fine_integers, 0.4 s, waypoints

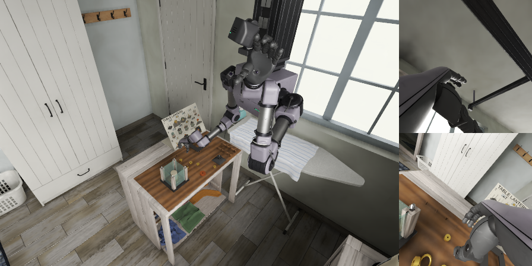R 290 -411 167, 2 -6 -100, 24 -97 7, 54, tips 15 12 124, 24 81 125, 5 81 125, -11 40 66, -27 38 59. L 512 331 1127, 86 44 25, 36 -18 -92, 96, tips 15 12 123, 26 -105 124, 5 -106 125, -16 -106 122, -40 -102 103. Base. Camera 942 716 1322, -46 -65 -61, -82 58 0
28983,-41088,16667,30534,3756,188,5361,1504,1245,12417,2358,8089,12510,500,8122,12526,-1134,4035,6559,-2708,3772,5895,51215,33098,112695,-13161,5301,-12020,9600,1504,1198,12309,2592,-10544,12443,500,-10621,12529,-1611,-10633,12169,-3973,-10203,10318,0,0,0

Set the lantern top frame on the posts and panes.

13529,-45947,11582,30974,3293,9,5361,1511,1185,12418,2357,8027,12519,500,8054,12531,-1158,4064,6485,-2744,3806,5856,51202,33093,112675,-13164,5289,-12017,9600,1500,1195,12309,2592,-10541,12444,500,-10617,12531,-1612,-10632,12169,-3972,-10201,10319,6,3,2
